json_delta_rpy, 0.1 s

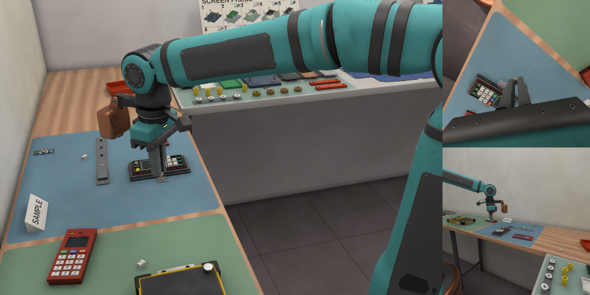R 541 -180 889, 0 0 -100, 25 97 0, 8. Camera 267 543 1372, 16 -86 -49, -98 -18 0

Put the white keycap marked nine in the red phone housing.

{"arm": {"position": {"x": 0.2, "y": -4.4, "z": -0.1}, "rotation": {"roll": 0.0, "pitch": 0.0, "yaw": 4.0}, "grip": 0.07}}
